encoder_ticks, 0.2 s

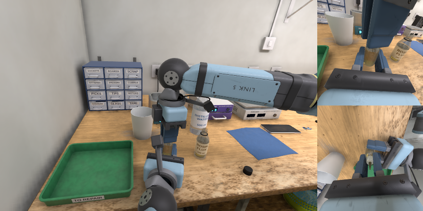R joints 56 -10 -73 62 -130 92 151, 573 166 111, 0 0 -100, -100 -8 0, 17. L joints -6 8 -16 96 -41 2 -134, 573 166 57, 95 -31 0, -31 -95 0, 29. Torso joints 288. Camera 225 261 363, 90 -16 -41, -16 -99 5
2691,1935,1215,2752,573,3094,3770,17,1982,2136,1861,3145,1584,2067,526,29,288

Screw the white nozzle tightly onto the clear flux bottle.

2686,1933,1221,2752,565,3097,3823,29,1982,2136,1861,3145,1584,2067,526,24,288
